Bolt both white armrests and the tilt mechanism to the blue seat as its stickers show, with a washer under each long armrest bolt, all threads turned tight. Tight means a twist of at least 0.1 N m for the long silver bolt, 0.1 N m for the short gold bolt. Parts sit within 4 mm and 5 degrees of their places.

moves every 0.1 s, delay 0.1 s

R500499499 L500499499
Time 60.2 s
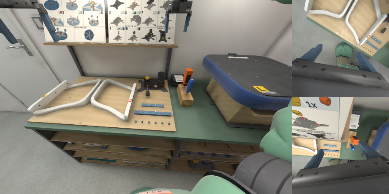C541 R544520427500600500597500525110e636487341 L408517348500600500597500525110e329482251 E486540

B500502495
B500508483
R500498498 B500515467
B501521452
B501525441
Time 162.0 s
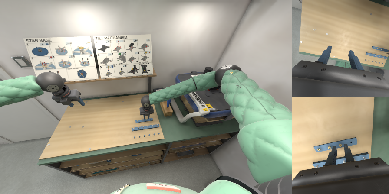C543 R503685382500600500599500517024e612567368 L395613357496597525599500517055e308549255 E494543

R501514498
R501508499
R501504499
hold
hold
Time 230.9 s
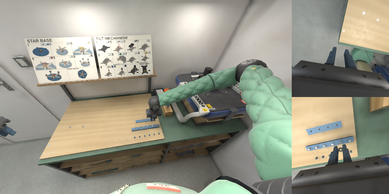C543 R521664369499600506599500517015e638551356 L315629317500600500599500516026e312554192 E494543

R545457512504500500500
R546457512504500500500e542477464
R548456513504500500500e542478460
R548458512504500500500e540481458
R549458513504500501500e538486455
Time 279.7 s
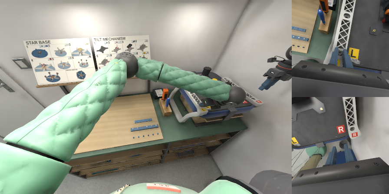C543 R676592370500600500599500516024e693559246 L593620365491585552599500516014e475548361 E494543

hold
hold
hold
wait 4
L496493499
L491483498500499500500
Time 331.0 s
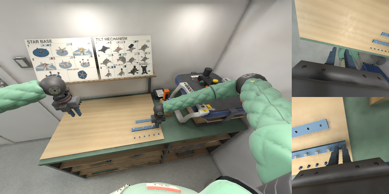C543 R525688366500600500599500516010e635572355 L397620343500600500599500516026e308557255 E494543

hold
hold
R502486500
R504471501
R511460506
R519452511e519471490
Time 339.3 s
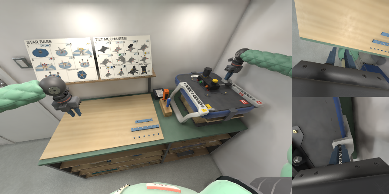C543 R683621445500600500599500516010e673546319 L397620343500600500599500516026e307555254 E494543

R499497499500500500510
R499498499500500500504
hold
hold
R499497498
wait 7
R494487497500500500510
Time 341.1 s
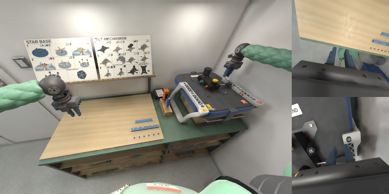C543 R669609439500600500599500516024e677541311 L397619343500600500599500516026e307555254 E494543

R442477478e502493495
R441481478e500492498
R439484478e498493502
R437489477e496495506
R438495477e495496508
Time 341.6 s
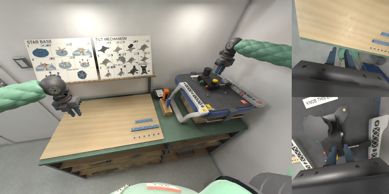C543 R639600428500600500599500516024e679538307 L397620343500600500599500516026e307555255 E494543

R437501475e494497510
R441505475
R440509474
R443512474
R442514472e488500520
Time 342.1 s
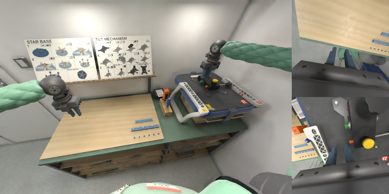C543 R606602415500600500599500516024e678537311 L397619343500600500599500516026e307555255 E494543

R444516473e487497521
R444519473e485499524
R447523473e483503526
R449526474e482504527
R452530475e479505529
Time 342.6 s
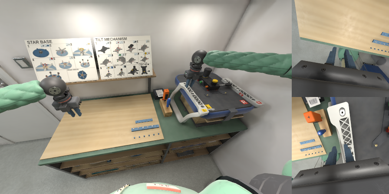C543 R577614401500600500599500516024e671538321 L397620343500600500599500516026e307555255 E494543

R454535474
R457540474
R460540476
R461543476e474515531
R462543476e471515532
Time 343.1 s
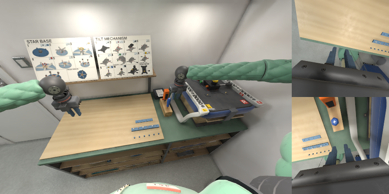C543 R553634388500600500599500516024e660543335 L397619343500600500599500516026e307555255 E494543

R462545475
R462545476
R463546477
R464545477e463526529
R464546476
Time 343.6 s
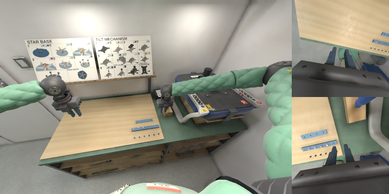C543 R532660375500600500599500516024e643557351 L397620343500600500599500516026e308555255 E494543

R466543477
R469540479
R476531484e470525515
R486518490
hold
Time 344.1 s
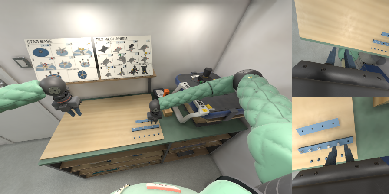C543 R515681365500600500599500516024e628570360 L398620343500600500599500516026e308555255 E494543

R501498499
hold
R501499499
hold
R501500500
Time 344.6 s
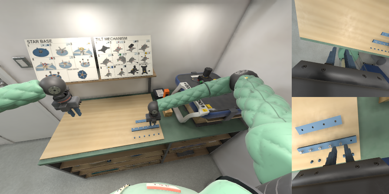C543 R515681364500600500599500516024e628570360 L397620343500600500599500516026e308555255 E494543

R502500501
hold
hold
R501499499
hold
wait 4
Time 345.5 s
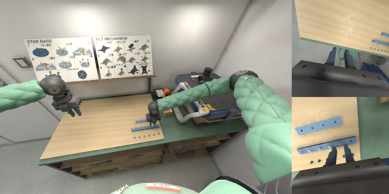C543 R515682365500600500599500516024e628570360 L397620343500600500599500516026e308555255 E494543

R501506499
R501513499
R501514499
R501510499
hold
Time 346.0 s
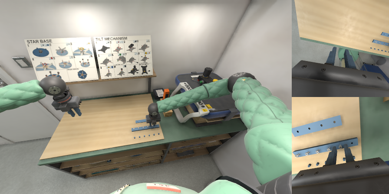C543 R515687365500600500599500516024e627574359 L398620343500600500599500516026e308555255 E494543

R501500499
hold
hold
R501499499500500500476
hold
hold
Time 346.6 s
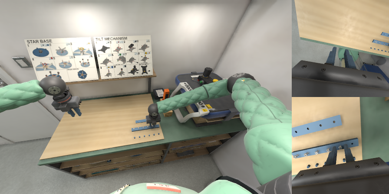C543 R515688365500600500599500516010e627574359 L398620343500600500599500516026e308555255 E494543

hold
hold
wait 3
R502486500
R505471500e505482500
R514459503e513472496
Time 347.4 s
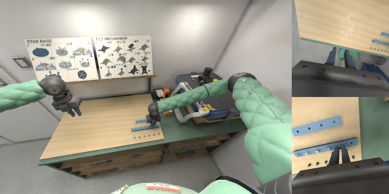C543 R516682365500600500599500516010e629570359 L398620343500600500599500516026e308555254 E494543

R523454506
R532450508
R538450509
R541451511e536470474
R542453512e534471472 Le501504505
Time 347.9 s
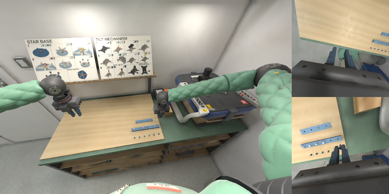C543 R533656370500600500599500516010e648553347 L397620343500600500599500516026e308555255 E494543

R543453512e535476468
R543454511e532481467
R545454512e530482466
R545456512e528485466
R546458512e527489465
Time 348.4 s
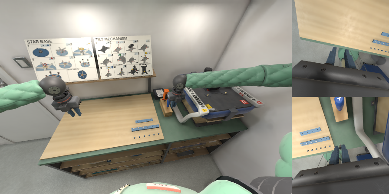C543 R556632377500600500599500516010e668542327 L397620343500600500599500516026e307556255 E494543

R547459512e525492465
R549459513e522493466
R551462513e520496467
R555467514e518501468
R556474514e515501471
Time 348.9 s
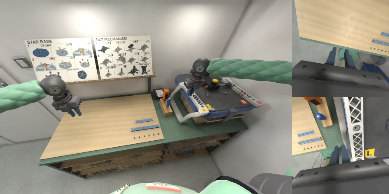C543 R583611385499600500599501517010e681540306 L397620343500600500599500516026e307556255 E494543

R559482515
R560488516
R562493516
R561496515
R561497515e506504485
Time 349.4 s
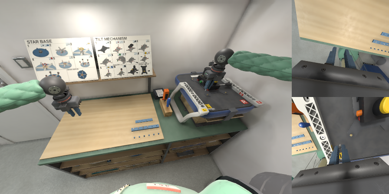C543 R615605394499600499599501517010e688544290 L397619343500600500599500516026e307556255 E494543

R562499515e504502489
R560500515e502502494
R560500515e501503497
R560500515e500501500
R560501515e499500503
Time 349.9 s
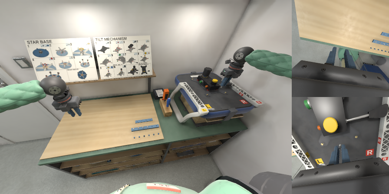C543 R649606403499600499599501516010e690546283 L397619344500600500599500516026e307556255 E494543

R561502516e498499506
R559503515e497499510
R558504515e496499513
R554506514e495498515
R541510511e495499515
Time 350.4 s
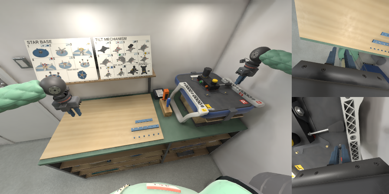C543 R681609411499600499599501516010e689546284 L397620343500600500599500516026e307556255 E494543

R526513507e495500514
R512509503e496500511
Re497499508
hold
hold
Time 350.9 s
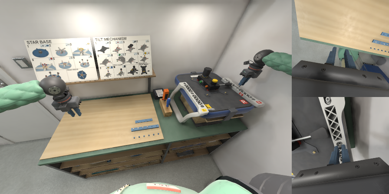C543 R689614413500600500599500516010e689547286 L397620343500600500599500516026e306556255 E494543

hold
hold
R498498499
R497497498
hold
hold
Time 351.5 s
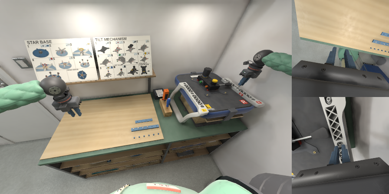C543 R688614413500600500599500516010e689547286 L397620343500600500599500516026e307556255 E494543

hold
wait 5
R499497498
hold
hold
hold
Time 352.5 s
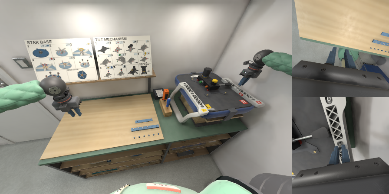C543 R688613413500600500599500516010e689547286 L397620343500600500599500516026e307556255 E494543

R499503499
R499508499
R499508498
R499505498
R499502499
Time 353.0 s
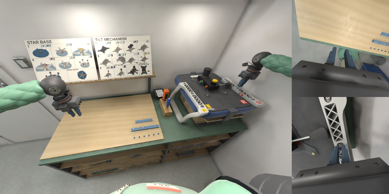C543 R688617413500600500599500516010e689547286 L397620343500600500599500516026e307556255 E494543

R499501499
R499501499
R499501499
hold
hold
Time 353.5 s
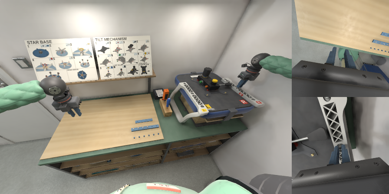C543 R688619413500600500599500516010e689547287 L397620343500600500599500516026e307556255 E494543

R499498498
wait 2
R499499498
R499501498
R499502498
R499502499
R499501499
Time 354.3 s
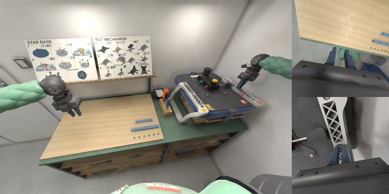C543 R688620413500600500599500516010e689548286 L397620343500600500599500516026e307556255 E494543

R499500499
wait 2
R499498499
hold
R499498498500500500510
R499498498500500500504
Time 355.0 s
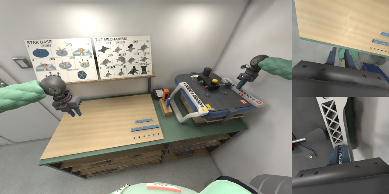C543 R688621413500600500599500516010e689548287 L397620343500600500599500516026e307556255 E494543

hold
hold
hold
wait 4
R494488496500500500510
R486479493
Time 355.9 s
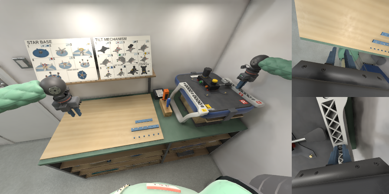C543 R688620412500600500599500516014e689548286 L397620343500600500599500516026e306556255 E494543

R470478487
R455483482
R444488481
R438491482e499497500
R437494483500500500500e498495505
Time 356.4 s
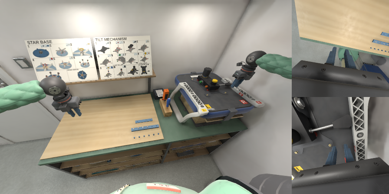C543 R664612404500600500599500516024e691548281 L397620344500600500599500516026e307556255 E494543

R438494484e498496507
R437495483e496497513
R437496483e495495516
R438497484e494494519
R436497484e492491523
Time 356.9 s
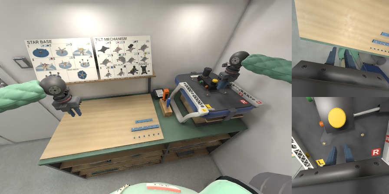C543 R630611396500600500599499516024e690546284 L397620344500600500599500516026e307556255 E494543

R438498484
R436498484
R438500484
R437501484e485489535
R438505484
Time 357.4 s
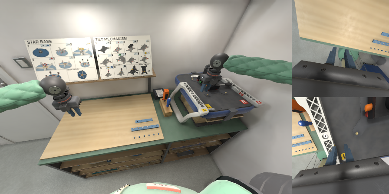C543 R597611388500600500599499516024e685542297 L397619343500600500599500516026e307556255 E494543

R438508484
R441515484
R443522484e475496544
R446529485e471498546
R449534486e469503546
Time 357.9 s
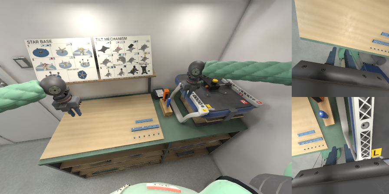C543 R566621380501600500599499516024e673539318 L397620343500600500599500516026e307556255 E494543

R452539486e466510546
R454540486e465514544
R455541487e463517543
R456543487e461520542
R458541487e460521539
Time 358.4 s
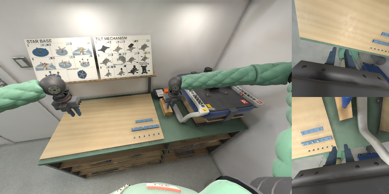C543 R541643373501600500599499516024e655546340 L397619343500600500599500516026e308556255 E494543

R458543486e458525538
R458543488e456527535
R459543488
R459543487
R459543487
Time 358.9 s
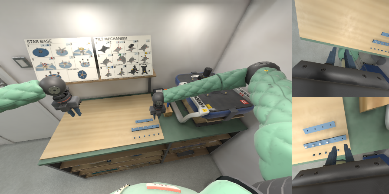C543 R518668366501600500599499516024e633561358 L397620343500600500599500516026e308556254 E494543

R463538489e457530521
R472529491e465522515
R485516495
R496505497
hold
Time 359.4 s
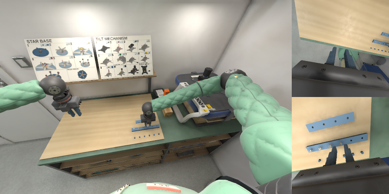C543 R505681363500600500599500516024e619571364 L398620343500600500599500516026e308556254 E494543

hold
hold
hold
hold
R502500501
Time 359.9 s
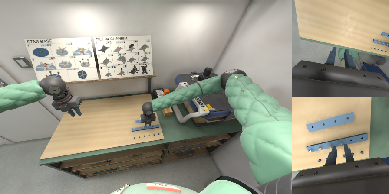C543 R505681363500600500599500516024e619571364 L398620343500600500599500516026e308556255 E494543

hold
hold
hold
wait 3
R501507499
R501514499
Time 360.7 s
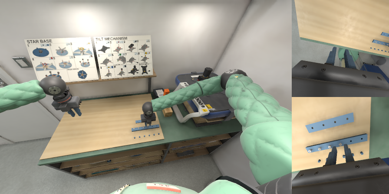C543 R506682363500600500599500516024e619572364 L398620343500600500599500516026e308556255 E494543

R501514499
R501509499
R501505498
hold
hold
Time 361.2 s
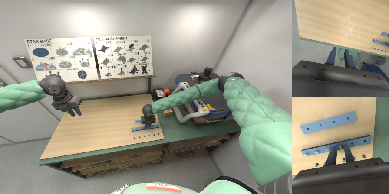C543 R506688363500600500599500516024e618575364 L398620343500600500599500516026e308556255 E494543

R501498500
hold
hold
R501499499500500500476
hold
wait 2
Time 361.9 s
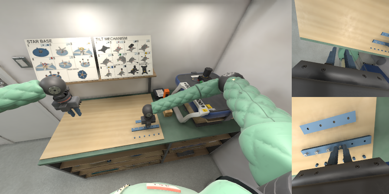C543 R506688363500600500599500516010e618575364 L398620343500600500599500516026e308556255 E494543

hold
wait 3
R502486499
R504473500e506485500
R514463500e515474497
R525459500
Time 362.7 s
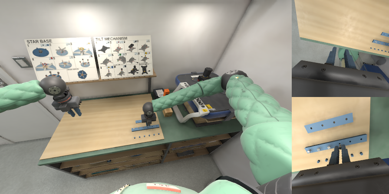C543 R508678363500600500599500516010e622568363 L398620343500600500599500516026e308556254 E494543

R535455501
R541454502
R544455503e543470474
R545456503e541471472
R546456503e541473467
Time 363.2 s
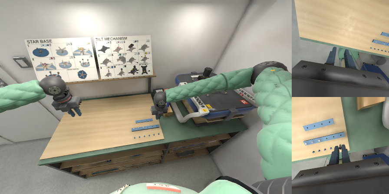C543 R529654365500600500599500516010e646552349 L397619343500600500599500516026e308556255 E494543

R546457503e541476464
R547458503
R548458504
R549461502
R549460503
